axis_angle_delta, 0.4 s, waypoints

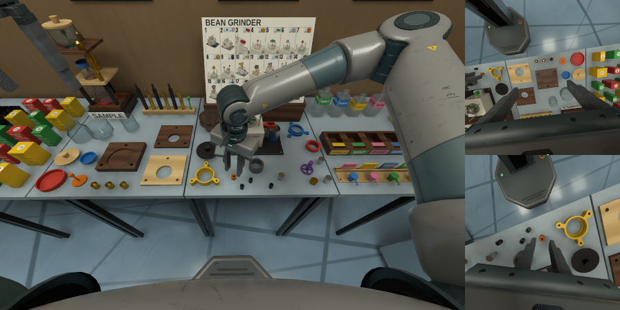R 447 -8 57, 0 0 -100, 50 86 0, 35. L 479 408 351, 0 0 -100, 0 100 0, 128. Base. Camera 131 1 545, 61 -1 -79, -1 -100 0

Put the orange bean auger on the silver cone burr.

right position: -0.1 -0.1 -4.3; rotation: 0.52 0.72 0.47 0.1
left position: 0.0 0.0 0.0; rotation: -0.03 -1.00 0.02 0.1
base: 0.0 0.0 0.0
